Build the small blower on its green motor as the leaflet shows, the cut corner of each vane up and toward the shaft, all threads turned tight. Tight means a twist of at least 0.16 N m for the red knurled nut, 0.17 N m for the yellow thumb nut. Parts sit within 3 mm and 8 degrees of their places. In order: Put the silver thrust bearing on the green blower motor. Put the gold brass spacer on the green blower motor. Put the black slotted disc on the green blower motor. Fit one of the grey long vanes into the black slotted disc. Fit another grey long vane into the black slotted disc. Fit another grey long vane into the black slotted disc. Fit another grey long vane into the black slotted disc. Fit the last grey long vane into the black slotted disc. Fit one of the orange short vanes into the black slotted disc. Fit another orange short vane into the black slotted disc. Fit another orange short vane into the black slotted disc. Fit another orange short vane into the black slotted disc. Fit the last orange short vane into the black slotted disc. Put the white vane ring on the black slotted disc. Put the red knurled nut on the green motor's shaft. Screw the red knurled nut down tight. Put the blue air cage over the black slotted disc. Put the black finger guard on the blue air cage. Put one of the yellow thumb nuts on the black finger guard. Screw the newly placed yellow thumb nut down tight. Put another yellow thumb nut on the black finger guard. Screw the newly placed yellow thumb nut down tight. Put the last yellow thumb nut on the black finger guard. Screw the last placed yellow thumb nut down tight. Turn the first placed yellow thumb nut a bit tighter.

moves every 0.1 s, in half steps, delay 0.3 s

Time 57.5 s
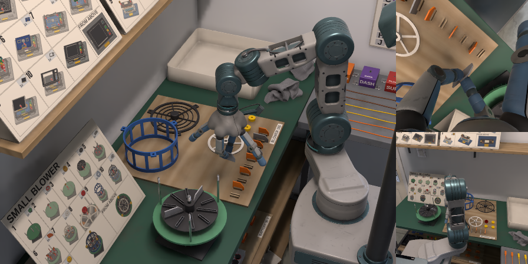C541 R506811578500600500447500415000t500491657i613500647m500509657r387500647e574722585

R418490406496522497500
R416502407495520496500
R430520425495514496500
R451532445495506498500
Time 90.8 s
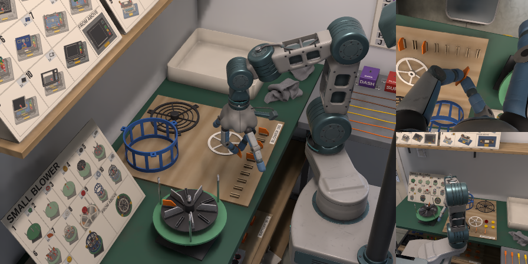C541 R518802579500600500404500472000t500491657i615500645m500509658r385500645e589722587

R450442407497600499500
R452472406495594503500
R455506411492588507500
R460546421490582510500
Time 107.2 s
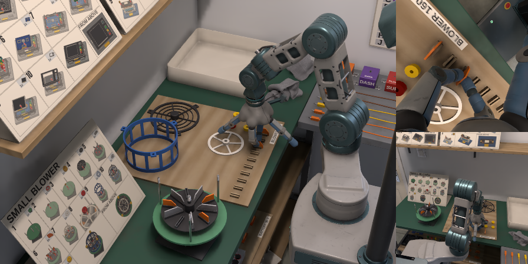C541 R539841628507600500465503406000t500491657i623500639m500510657r377500639e577726599

R495460496i498500502r503500502
R484440475499500503500i497500502
R466426452498502505500i499500501r502500502
R451428429499514507500i499500500r505500504
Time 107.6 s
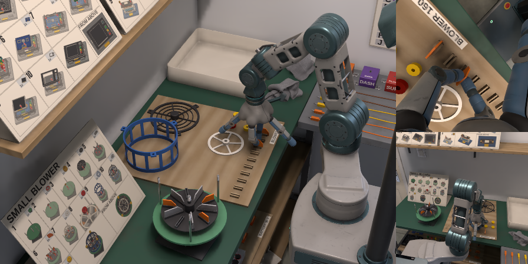C541 R538837628507600500465503406000t500492658i619500643m500510658r380500642e579725597

R438438413499526507500i498500501
R433448405498540505500r502500501
R429450402498548505500i497500502r501500501e491498489
R429452402499552503500
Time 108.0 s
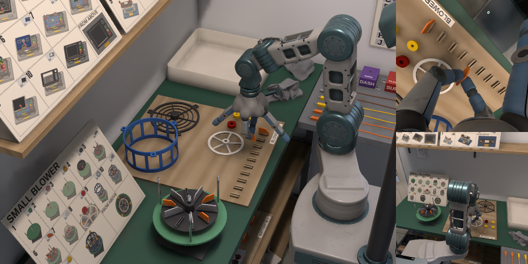C541 R529822614502600500456501410000t500492658i616500644m500510658r385500646e586722590

R431452401498554501500
R428454400498554501500r498500498
R430454399497552499500r496500497
R430460399492552498500
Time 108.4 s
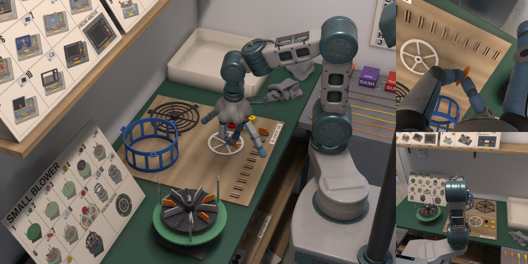C541 R512810591500600500422500437000t500492658i614500646m500510658r385500646e581722587

R427472399489552497500
R425492400485546494500
R429512402481538495500
R438534418482522496500
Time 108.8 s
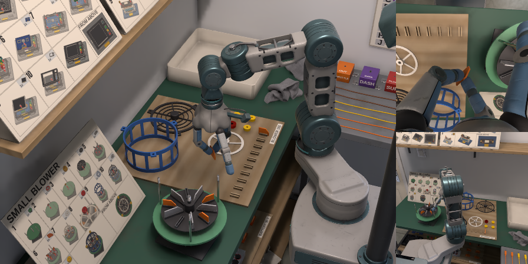C541 R498803572501600497406499467000t500492658i614500646m500510658r382500644e568722583

R453550437486508499500
R472550463
R490542487
R500524500
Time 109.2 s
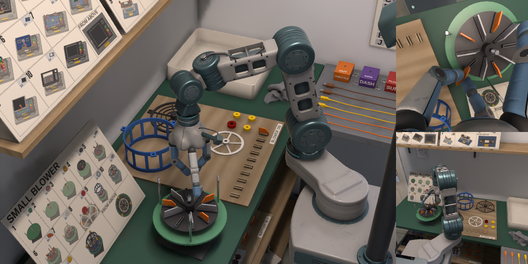C541 R485809554503599486401501485000t500492658i614500646m500510658r382500643e550724578

R501508502498500501500
hold
hold
R501502502
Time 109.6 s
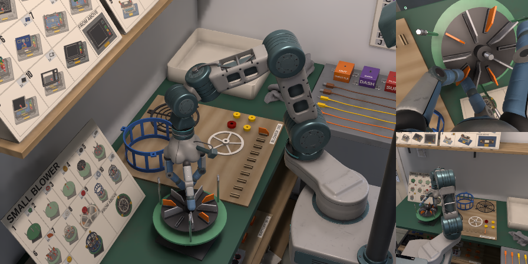C541 R484814552502599484401500485000t500492658i614500646m500510658r382500643e548725577

R501504502499502498500
R501506502
R500508500500500500500
R501508502503500501500
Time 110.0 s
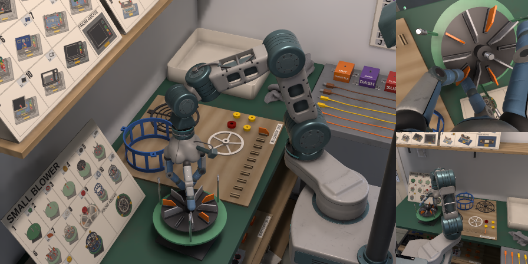C541 R484815552503599484401500486000t500492658i614500646m500510658r382500643e547725577

R499504503505500502500
R499502498510500501500
R502504495513500502500
R502502495510500501500
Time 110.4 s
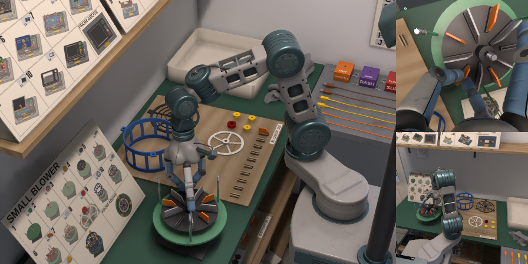C541 R484816552502599486401500486000t500492658i614500646m500510658r382500643e547725577

hold
hold
hold
R500504500
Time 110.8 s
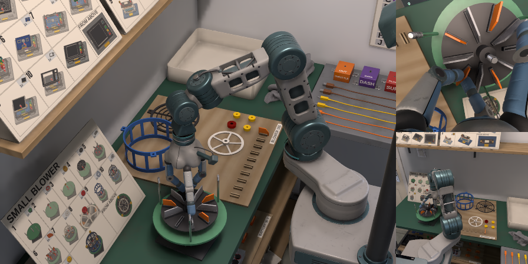C541 R484817552502600492401500486000t500492658i614500646m500510658r382500643e548725575

R498508501t500502499m500496498
Rt500501500m500499500
R500502500t500499500m500501500
Rt500497500m500503500
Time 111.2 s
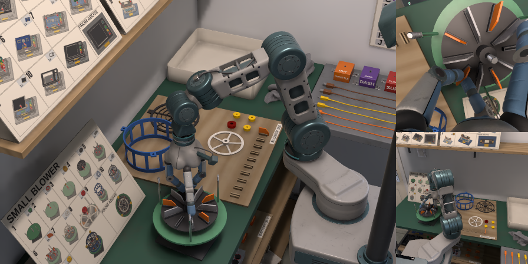C541 R484817552502600492401501486000t500492658i614500646m500510658r382500643e547725575

Rt500495500m500505500
Rt500494500i505500496m500506500r497500498
Ri508500494m500503500r496500496
Rr495500496
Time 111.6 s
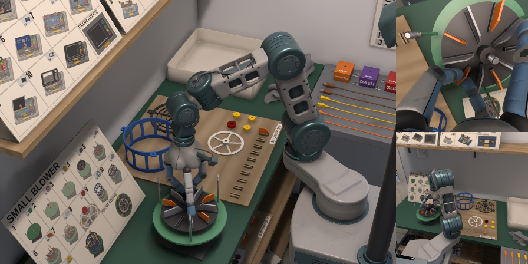C541 R484818552502600492401501486005t500488658i614500646m500513658r382500643e547725575

R500498500i506500495
R501484502r498500498
R504468507
R519456530503500501500r499500499
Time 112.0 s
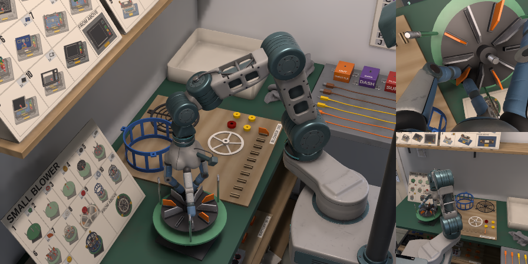C541 R484818552502600492401501486013t500484658i621500640m500516658r377500640e547725575

R538452556505496502500i501500499
R557458581505484502500
R566470598508472502500
R570484605508460502500
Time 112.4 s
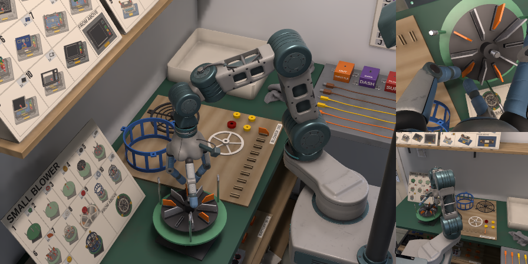C541 R488809558501600494401500485013t500484658i623500638m500516658r376500639e555723578

R573496606507452501500
R573508606504450500500
R571518607503450498500
R571524607502450499500
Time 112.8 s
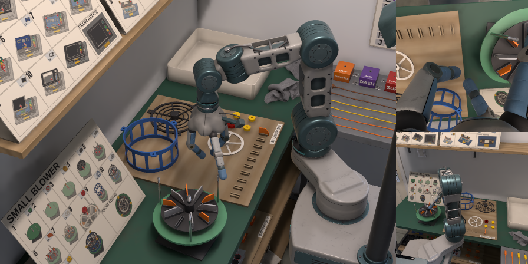C541 R503805580499600498409499458013t500484658i624500638m500516658r376500638e573722584

R570528605502450499500e548500517
R570528605502450499500
R570530605502450499500
R568532604501452497500
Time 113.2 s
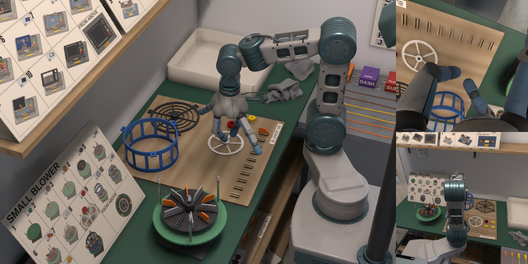C541 R518810602500600499431499428013t500484658i624500638m500516658r376500638e585722588

R568532604500458496500
R567538602499472494500
R564548597499486494500
R552560581499496494500
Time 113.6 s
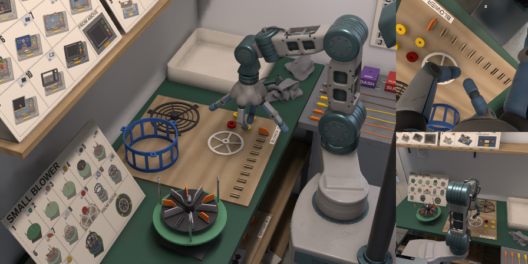C541 R534816625502600498460499408013t500484658i624500638m500516658r376500638e589722592

R539568558
R520562532503500496500
R506546510
R498524501
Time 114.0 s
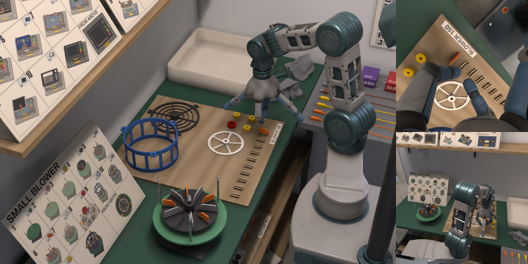C541 R546830643506600496466498406013t500484658i624500638m500516658r376500638e585725601

R497508499
hold
hold
hold
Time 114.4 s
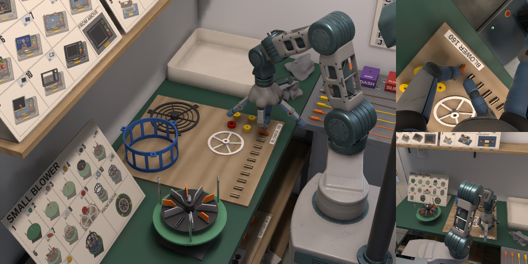C541 R546835644507600497466500406013t500484658i624500638m500516658r376500638e582727604

R500512500
R500524500502502499500
R498528501
R497526499503502501500
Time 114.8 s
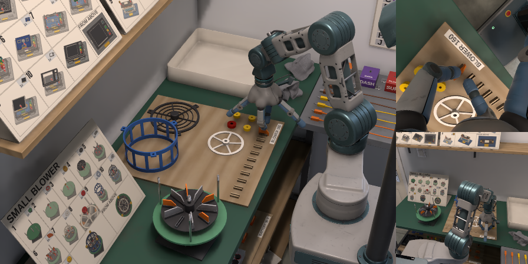C541 R546836644507600498466500406013t500484658i624500638m500516658r376500638e582727605

hold
R502504499t500506500m500494500
hold
R500500500t500506499m500494499
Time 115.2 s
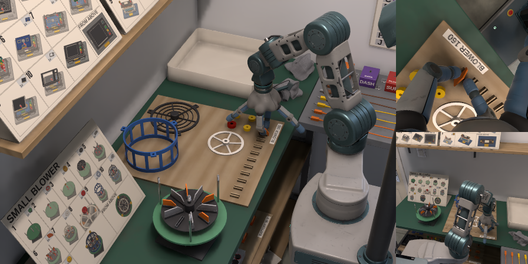C541 R546841644507600499465501406013t500484658i624500638m500516658r376500638e579728606

Rt500506499m500494499
R500498500t500503499i499500501m500495498
R499484498i497500503r502500502
R496466493t500502498i496500504m500495497r504500503
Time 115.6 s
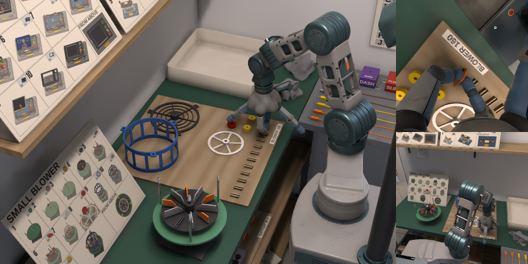C541 R546841644507600499465501406000t500491658i624500638m500510658r376500638e580728606

R482448469i495500505m500496497r504500504
R467438441499498503500i494500505r504500503
R453438416500492504500i497500502r505500504
R447444401498484505500
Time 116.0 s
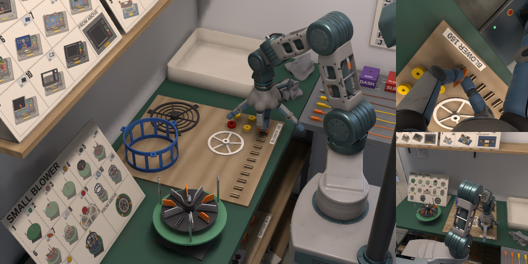C541 R544834641506600499465501406000t500491657i620500641m500509658r380500641e582726602

R443450394498470505500i498500501r504500503
R442454393498458505500i497500502
R441456391497452504500
R440456389497450502500
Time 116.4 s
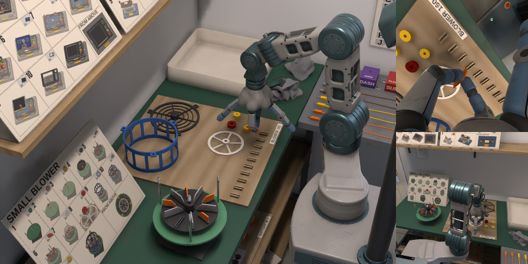C541 R533822621502600500476501403000t500491657i617500644m500510657r384500645e588722591

R438458390498450501500
R438460390498450501500
R438462390497450499500
R438464390497448499500
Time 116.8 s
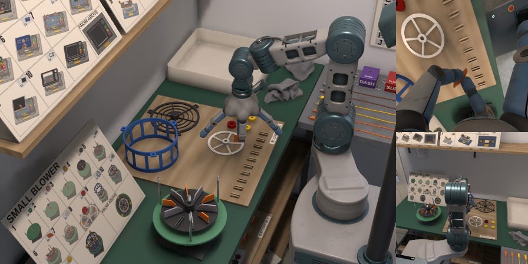C541 R519811595500600501517501401000t500491657i614500646m500510657r386500646e587722587

R438468390498448501500
R440470389500450500500
R439476387503452496500
R436480387504452495500
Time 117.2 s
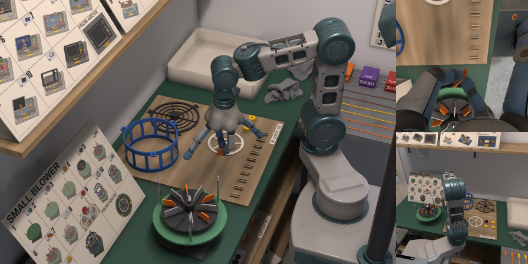C541 R507805575500600500548500412000t500491657i614500646m500510657r386500646e577722585

R436486387506450494500e405514445
R438494386508452493500
R441508386510462494500
R438522390510474494500
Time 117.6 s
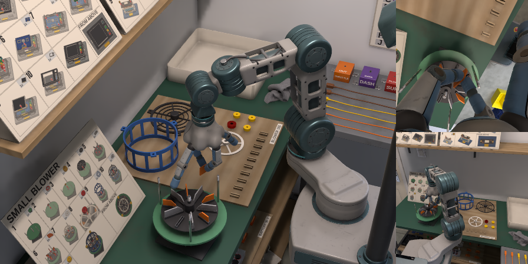C541 R492800548504600505580500439000t500491657i614500646m500510657r386500646e558723576

R454542414509486495500
R469558444506494499500
R485558474503500501500
R493546492
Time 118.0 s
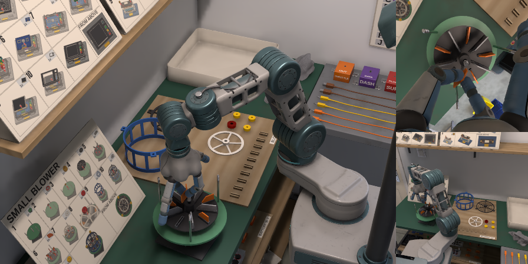C541 R482804528507599512589499454000t500491657i614500646m500510657r386500646e538728557

R499526503
hold
hold
hold
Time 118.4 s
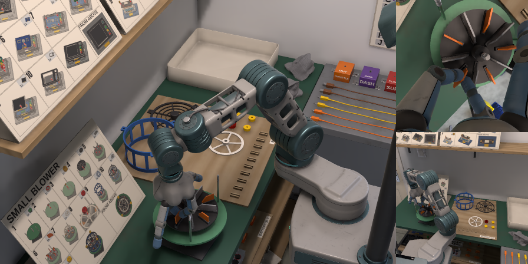C541 R480814525507599514589500454000t500491657i614500646m500510657r386500646e533731553

R501502502
R501504502
R498506501
R498508501
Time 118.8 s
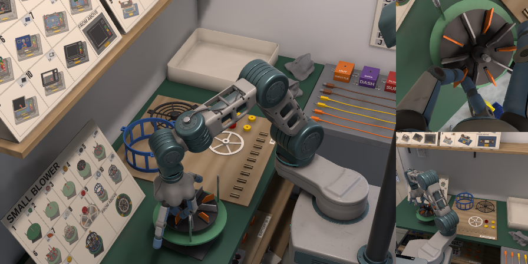C541 R480814525507599513589500454000t500491657i614500646m500510657r386500646e534731554

R499506498498498501500
R499504498495498503500
R501504502491500505500
R504504507488500507500
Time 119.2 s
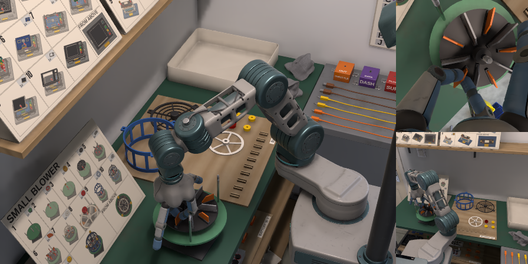C541 R480816525507599513589500454000t500491657i614500646m500510657r386500646e534731554

R503502505491500505500
hold
hold
hold
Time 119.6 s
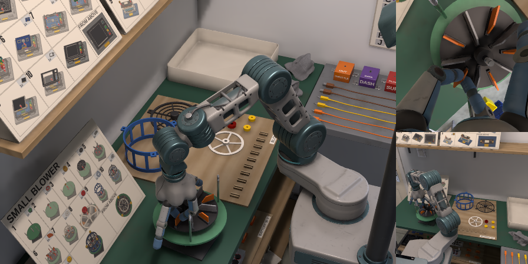C541 R480816525503600507589501454000t500491657i614500646m500510657r386500646e536730558

R501504502
R500508500t500502499m500497499
Rt500501500m500499500
Rt500499500m500501500
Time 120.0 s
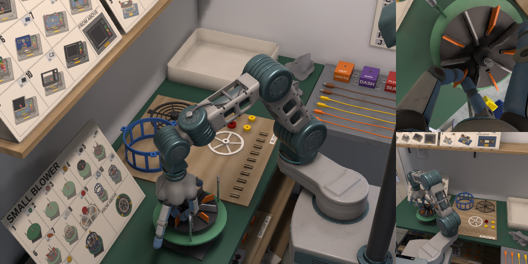C541 R480817525503600506589500454000t500491657i614500646m500510657r386500646e536730558

Rt500497500m500503500
Rt500495500m500505500
Rm500504500
Rt500497500i505500497r495500496
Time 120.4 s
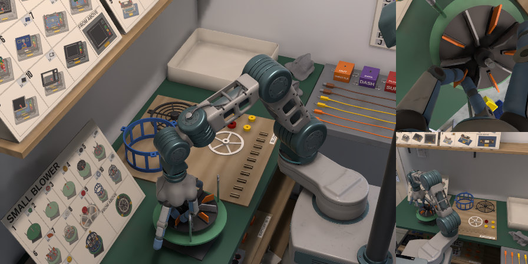C541 R480818525503600506589500454003t500490657i614500646m500511658r386500646e536730558

Rt500498500i507500495r493500494
R500498500i507500494r492500494
R500484500i505500496
R503466505498500501500i503500497r497500497
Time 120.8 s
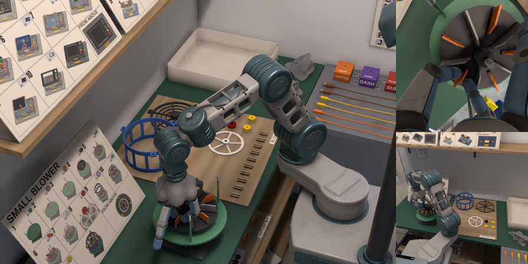C541 R480818525503600506589500454011t500485657i619500642m500515658r381500642e536730558

R508452527i502500498
R517446555498502501500t500494500m500506500r499500499
R525452585496506500500t500489500m500511500
R532464606494514501500
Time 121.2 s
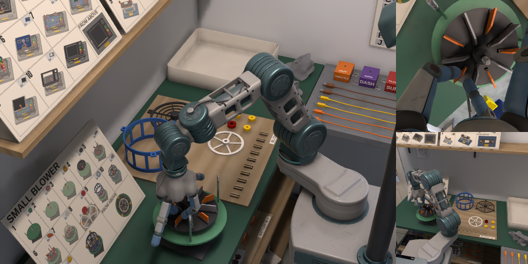C541 R481810529502600505589501454012t500484657i624500639m500515658r376500639e539729560

R535478616495528503500
R536486617495540503500m500503500
R534494618497546502500
R535500620497548499500
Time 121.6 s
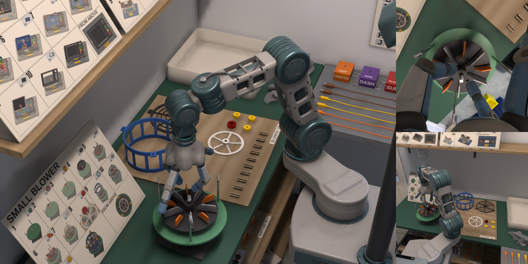C541 R487803548501600502583500444032t500474657i624500638m500525658r376500638e552724574

R534506618499548498500
R535510616502548499500
R535518616502548499500e535504531
R536522617502548499500
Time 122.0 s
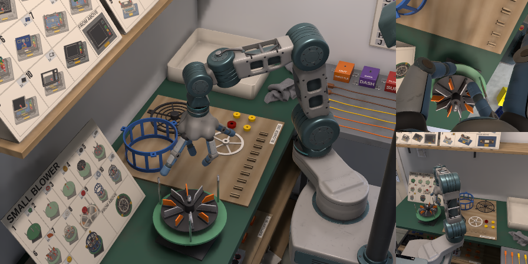C541 R495803574500600499559499419034t500473657i624500638m500526658r376500638e565723583

R536528617500548500500
R533532612500548500500
R532538610502544499500
R534544609502540499500
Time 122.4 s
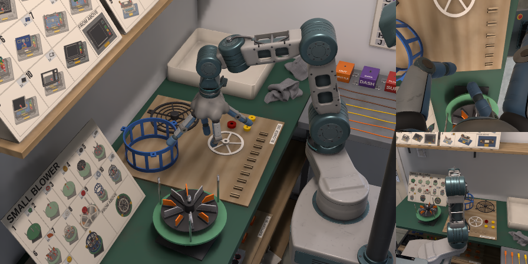C541 R503808599500600499526499404034t500473657i624500638m500526658r376500638e571723589

R530558602503528501500
R527570593503514501500
R520584569
R513590543
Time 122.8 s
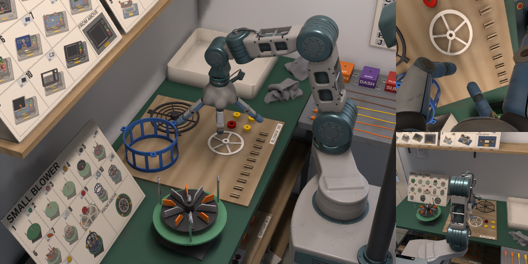C541 R510818622500600499498499400034t500473657i624500638m500526658r376500638e571725596

R506572519501500502500
R500548504
R499524498
hold
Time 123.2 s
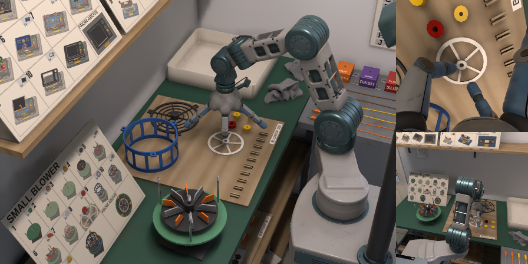C541 R513836633500600499495499400034t500473657i624500638m500526658r376500638e565730603

hold
hold
R500510500
R500522500
